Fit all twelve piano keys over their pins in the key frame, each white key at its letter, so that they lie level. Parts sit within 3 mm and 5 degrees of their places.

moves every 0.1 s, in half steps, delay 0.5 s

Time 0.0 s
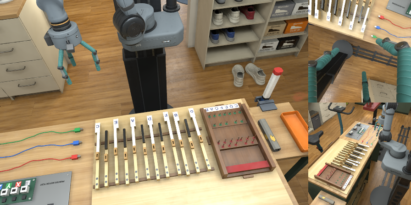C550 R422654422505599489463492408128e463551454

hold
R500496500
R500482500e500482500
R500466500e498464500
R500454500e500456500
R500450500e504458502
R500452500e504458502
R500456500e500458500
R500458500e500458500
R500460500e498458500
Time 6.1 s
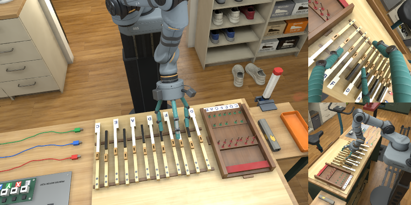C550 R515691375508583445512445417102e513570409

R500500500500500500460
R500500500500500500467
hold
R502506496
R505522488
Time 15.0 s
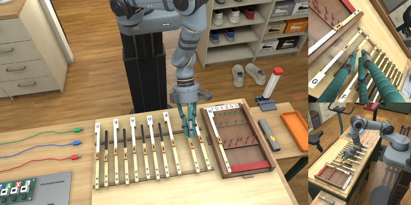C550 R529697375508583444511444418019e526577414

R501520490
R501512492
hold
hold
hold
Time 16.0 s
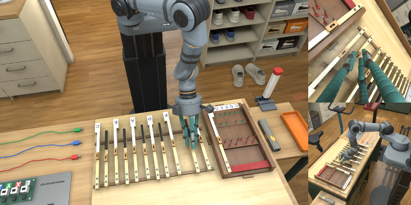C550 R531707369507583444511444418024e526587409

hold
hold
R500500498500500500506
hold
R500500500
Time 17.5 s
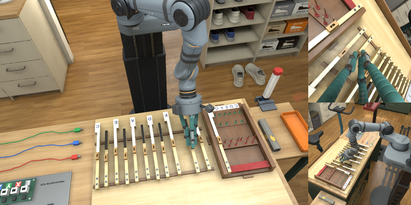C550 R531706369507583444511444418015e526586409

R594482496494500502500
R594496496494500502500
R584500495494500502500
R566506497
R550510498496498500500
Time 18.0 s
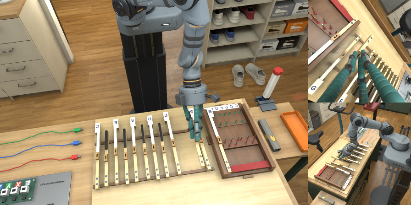C550 R535690369507582444512443418015e526571414

R530514498
R514514499
R504508500498500500500
hold
R502498500500500500500
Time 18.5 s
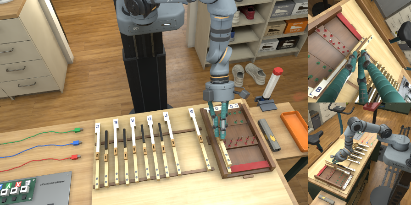C550 R558689368504580441513441421015e542572420

hold
R500500500
hold
R498504502
R498508502498500498500
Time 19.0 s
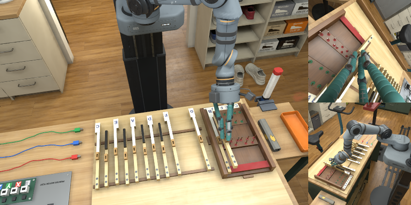C550 R562691368505579439514439422015e546576421

R498510500
R498512500
R500512500
R502512500
R500510500
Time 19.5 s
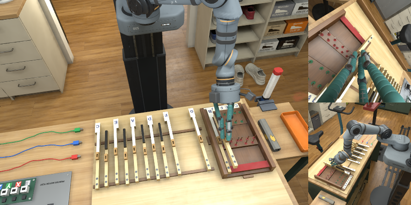C550 R562692368505579439513439422015e546577421

R500510500
R500510500
R500512502
R500512502
R500510500
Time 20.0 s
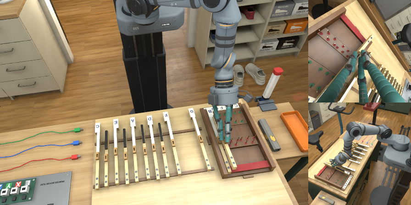C550 R562695368505579439513439422015e547580420

R500510500
R498508500
hold
R500500500
hold
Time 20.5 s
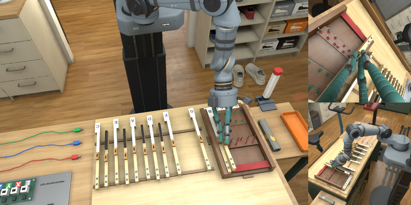C550 R562698368505579438513438422015e547582420

R500500500500500500510
R500500500500500500504
hold
hold
hold
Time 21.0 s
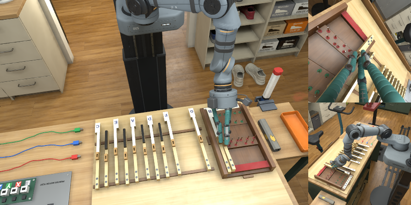C550 R562700368505579439513438422015e547584420

hold
R494484500
R484470501
R462470501
R438480503502500500500
R418490503
R404498502504500498500
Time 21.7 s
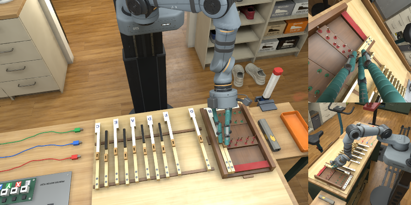C550 R562699368505579439513438422019e548584420

R398502504
R398502504504500500500
R398500504e433496467
R398500504502500500500e429500468
R398502504504500500500e421502466
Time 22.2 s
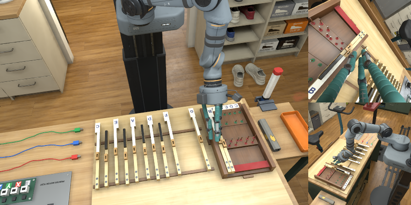C550 R550693369505579439513439422019e539577418

R398502504
R396500505504502500500
R398500504
R398500504502500498500
R398502504
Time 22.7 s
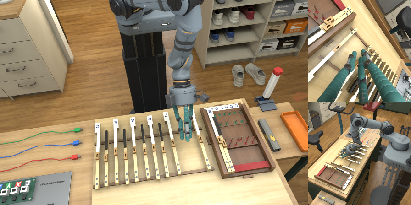C550 R522694369506581441513441420020e520575410

R404502504504500500500
R414500503
R428504504502500500500
R442508503
R460512501
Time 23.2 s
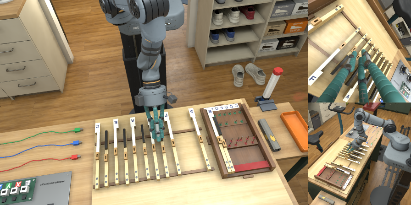C550 R491694371507582443512443419019e488576400

R478512502502500500500
R492508501
hold
hold
R498500500
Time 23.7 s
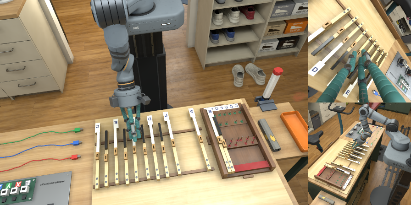C550 R472695371507583445512444418020e469576398

R500504498500500500505
R505520490
R512534481500500502500
R510538477
R506534479
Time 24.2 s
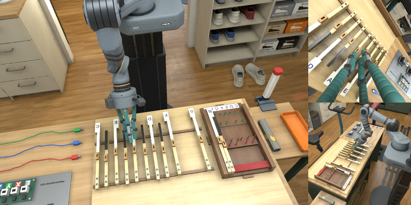C550 R470696371508584446512445417020e466577398

R501526486
R499518490
R502510494
hold
hold
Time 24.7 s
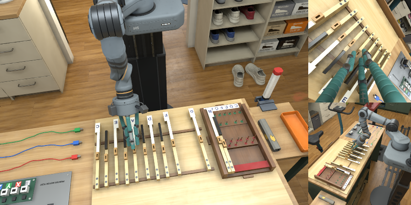C550 R471703367507584446512445417025e468583396

hold
R498500500500500500487
hold
hold
hold
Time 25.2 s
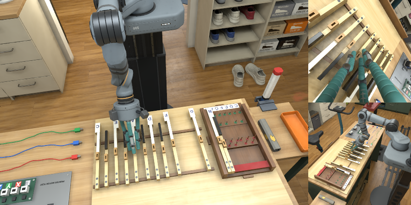C550 R472707365507584446512445417024e468587394

hold
hold
hold
R502500500500500500506
hold
R500500500
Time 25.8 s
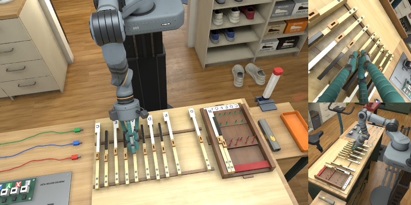C550 R471707365507584446512445417016e468587394

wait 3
R500484500
R500466500
R500450500
R506438502
R528434502
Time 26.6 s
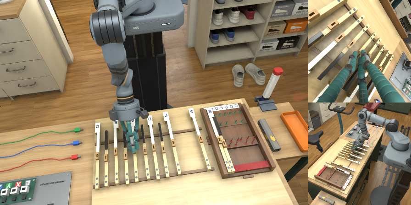C550 R471707365507584446512445417015e468587394

R556438503498500500500
R585462505
R603484506
R611496505498500500500
R611500505
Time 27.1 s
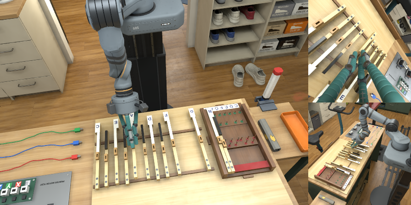C550 R472695365507584446512445417015e468577397

R609500509498498500500
R609500509
R609500507498500500500
R609500507496500500500
R609500507
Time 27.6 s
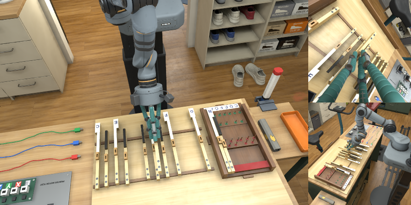C550 R497688367507583445512444418015e491568403

R607498507
R607498507
R607498507498498498500
R599500508
R587502507498500500500
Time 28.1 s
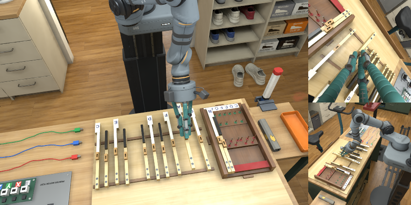C550 R530688370507582443513443419015e523569413

R569506504498500500500
R552510502
R532512501
R516512501
R506508500
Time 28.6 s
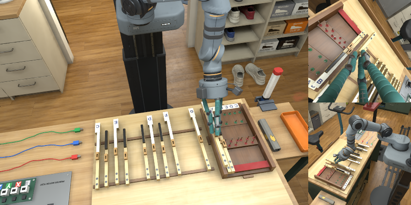C550 R555688372507582443513442419015e538570420

hold
hold
R500500502498500500500
hold
hold
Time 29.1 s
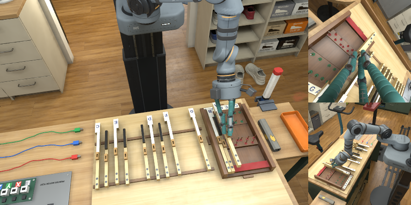C550 R565691373507581442513441420015e547574423

hold
R498500498500500502500
R498500498500500504500
R500504500500500504500
R500508500
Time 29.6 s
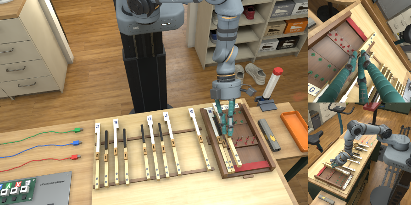C550 R565691373507581441513441420015e548575423

R500510500
R500510500
R500512500
R500512500
R500510500
R500510500
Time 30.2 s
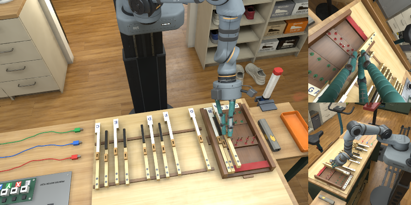C550 R565693373505581441514441420015e549576423

R500512500
R500512500
R500510500
R500510500
R500508502
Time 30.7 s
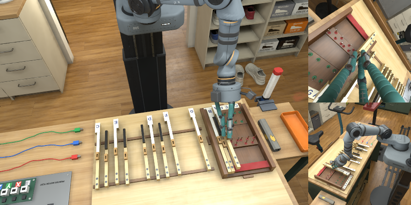C550 R565696373505581441514441420015e549579423

R500504500
hold
R498500500
hold
hold
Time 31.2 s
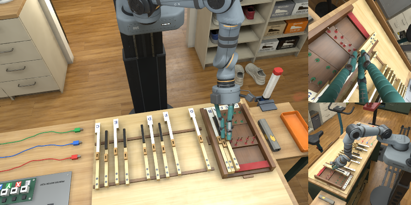C550 R565699373505581441514441420015e550582422

R500500500498500500510
R500500500498500500504
hold
hold
hold
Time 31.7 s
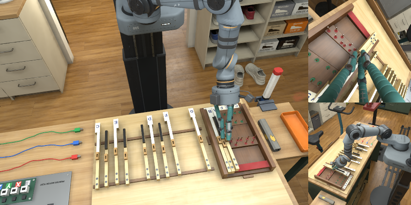C550 R565699373505581441514441420015e550582422

hold
R494484500
R486472501
R464472501502500500500
R442482499
R421490496502502498500
R411496497
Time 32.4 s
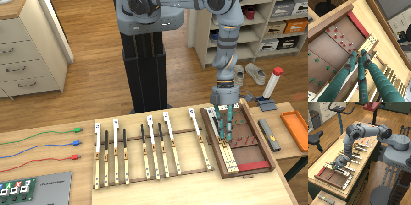C550 R565699373505580441514441421019e550582422

R405500498502500498500
R406502500504500500500
R404502500504500500500
R405500498
R404500498502500498500
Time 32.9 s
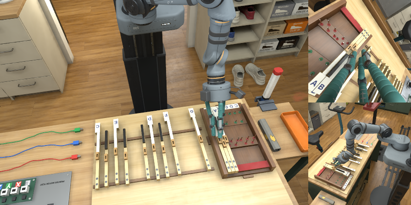C550 R553694372506581441513441420019e542576420

R405502498504502498500
R412502499e431500464
R420502499
R434506499502500500500
R448510500
